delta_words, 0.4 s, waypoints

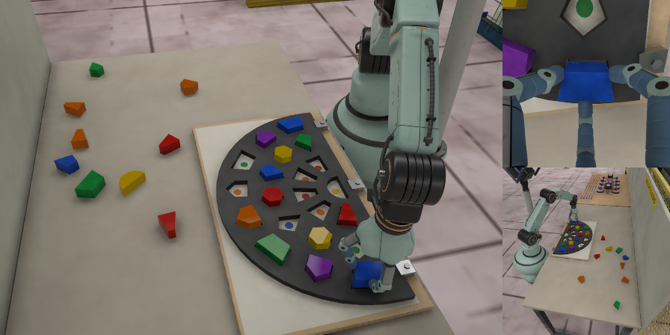R 240 684 452, -1 100 4, 90 2 -43, 46, tips 0 -35 146, 30 18 146, -21 11 146. Base. Camera 742, 2 69 73, 100 -2 0

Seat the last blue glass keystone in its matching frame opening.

R down 13 tipaway 0 close 15t500509497i490493496m509495497 B500500500
